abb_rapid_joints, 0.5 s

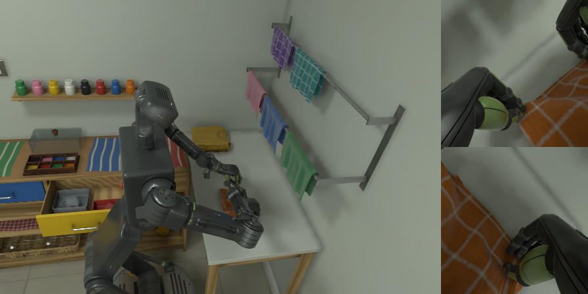R joints 69 17 -105 92 27 -62 86, 489 16 185, 2 0 -100, 98 22 2, 12, tips 15 31 125, 21 58 126, 4 59 125, -13 60 122, -28 61 110. L joints 30 58 -68 110 -18 -30 81, 487 192 220, 43 -17 -88, -82 32 -47, 0, tips 15 -43 124, 23 -47 125, 4 -49 126, -13 -47 122, -27 -49 109. Torso joints 472. Base. Camera -48 -923 1383, 28 75 -60, 95 -28 10
T_ROB_R: MoveAbsJ [69.0,16.6,-104.9,91.9,27.3,-62.4,86.0], vmax, fine, tool0;
T_ROB_R: g_MoveTo 12.3;
T_ROB_R: Set_thumb [15.0,31.3,124.7];
T_ROB_R: Set_index [21.2,58.0,125.6];
T_ROB_R: Set_middle [4.0,59.1,125.1];
T_ROB_R: Set_ring [-12.6,59.9,122.0];
T_ROB_R: Set_little [-27.6,61.4,109.6];
T_ROB_L: MoveAbsJ [30.2,58.4,-67.6,110.5,-18.2,-29.5,81.0], vmax, fine, tool0;
T_ROB_L: g_MoveTo 0.0;
T_ROB_L: Set_thumb [15.1,-42.9,124.4];
T_ROB_L: Set_index [23.4,-47.0,124.6];
T_ROB_L: Set_middle [4.1,-48.7,126.0];
T_ROB_L: Set_ring [-12.6,-47.1,121.9];
T_ROB_L: Set_little [-27.3,-48.8,109.4];
Set_torso [471.8];
Set_base [0.0,0.0,0.0];

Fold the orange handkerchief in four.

T_ROB_R: MoveAbsJ [68.8,16.6,-105.0,91.7,27.1,-62.3,86.0], vmax, fine, tool0;
T_ROB_R: g_MoveTo 0.1;
T_ROB_R: Set_thumb [14.8,41.6,124.9];
T_ROB_R: Set_index [21.3,47.6,125.2];
T_ROB_R: Set_middle [4.0,50.0,125.4];
T_ROB_R: Set_ring [-12.6,48.9,121.8];
T_ROB_R: Set_little [-27.8,49.4,109.2];
T_ROB_L: Set_thumb [17.7,-64.7,114.6];
T_ROB_L: Set_index [20.0,-36.6,120.1];
T_ROB_L: Set_middle [4.8,-41.2,122.3];
T_ROB_L: Set_ring [-12.6,-47.6,121.8];
T_ROB_L: Set_little [-27.4,-48.7,109.4];
Set_base [0.1,0.0,0.0];
